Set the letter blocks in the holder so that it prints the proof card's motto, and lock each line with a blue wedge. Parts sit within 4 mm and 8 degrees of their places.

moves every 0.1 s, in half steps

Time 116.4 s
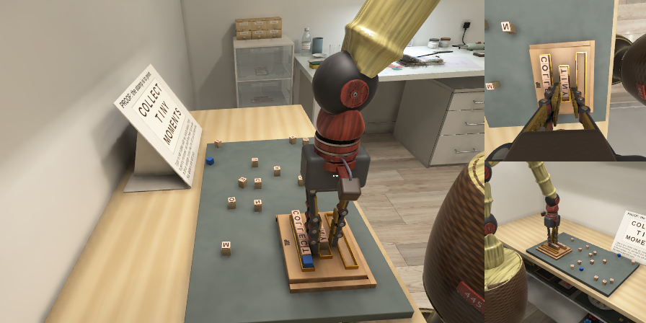C532 R533600345499600500600501502023e595446347

R503462504500500500509
R504466514
R505480528500502500500
R510490549
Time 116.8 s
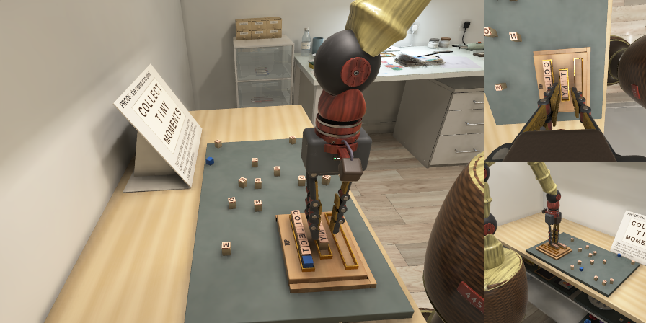C532 R533594349499600500600501501028e599443349

R511490568500504500500
R515488590500504500500
R517486603500504500500
R518490608502504501500
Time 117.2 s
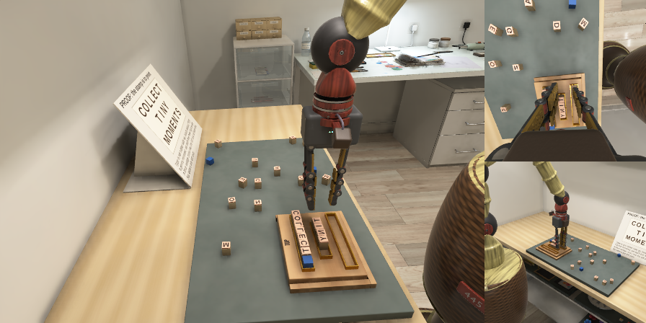C532 R536592368499600499600501498032e602442356

R516496609502506501500
R516502609503506499500
R516506609503506499500
R517514607
